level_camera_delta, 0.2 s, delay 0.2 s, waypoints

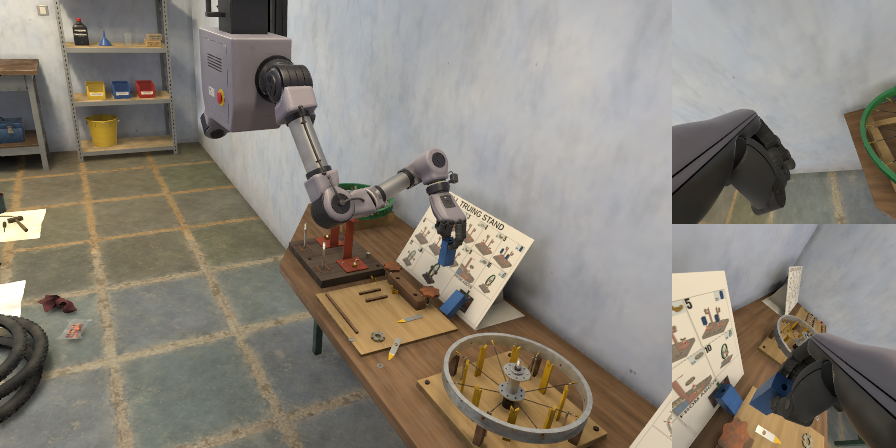R 353 632 1268, 1 100 -1, 46 -1 -89, 21, tips 15 30 124, 22 66 125, 5 66 125, -12 43 56, -28 40 51. L -89 588 2133, 0 100 0, -61 0 -79, 0, tips 21 -44 81, 20 -47 125, 5 -44 74, -11 -40 66, -27 -38 60. Base. Camera 871, 3 42 90, 100 -6 0

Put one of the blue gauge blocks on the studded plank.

R499500499500501500486t502519493i499490497m500491497r500500500l500499501 L499501499500501500500t500500500i500499500m500500500r500500500l500501500 B411503575
